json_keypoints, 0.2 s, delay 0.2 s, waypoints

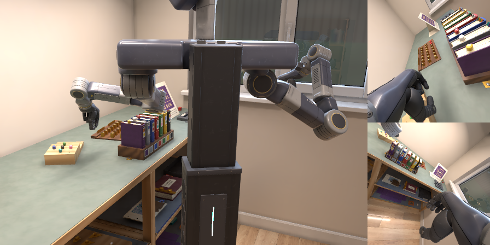R 323 -415 290, 14 0 -99, 78 62 11, 50, tips 15 14 124, 21 79 125, 4 79 125, -13 80 122, -27 82 109. L 448 402 130, 1 0 -100, -99 17 -1, 9, tips 18 -30 106, 18 -64 108, 7 -43 74, -10 -41 66, -22 -39 59. Base. Camera -1059 224 590, 95 -14 -28, -14 -99 2
{"right": {"points": [306.9, -415.5, 409.2, 296.3, -436.9, 286.5, 350.7, -393.9, 294.2], "thumb": [14.5, 14.4, 124.0], "index": [20.9, 78.9, 125.3], "middle": [4.3, 79.5, 125.0], "ring": [-12.7, 80.3, 121.5], "little": [-27.2, 82.0, 109.2]}, "left": {"points": [447.2, 402.3, 250.5, 434.2, 404.2, 130.3, 462.6, 399.3, 130.7], "thumb": [17.6, -29.9, 106.1], "index": [17.5, -64.0, 108.0], "middle": [6.7, -43.2, 73.9], "ring": [-10.2, -40.5, 65.6], "little": [-21.6, -39.3, 59.4]}, "base": [0.0, 0.0, 0.000]}

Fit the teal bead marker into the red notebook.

{"right": {"points": [307.0, -415.1, 409.1, 296.4, -436.8, 286.5, 350.6, -393.2, 294.0], "thumb": [14.7, 14.1, 124.0], "index": [20.8, 79.6, 125.0], "middle": [4.3, 79.4, 124.8], "ring": [-12.8, 80.2, 121.5], "little": [-27.3, 82.4, 108.8]}, "left": {"points": [411.5, 498.3, 220.5, 398.7, 503.8, 100.5, 424.7, 492.1, 100.5], "thumb": [17.7, -30.2, 106.4], "index": [17.7, -63.3, 107.9], "middle": [6.6, -43.3, 73.7], "ring": [-10.3, -41.3, 65.0], "little": [-21.4, -39.4, 59.5]}, "base": [-0.4, 0.3, 0.000]}
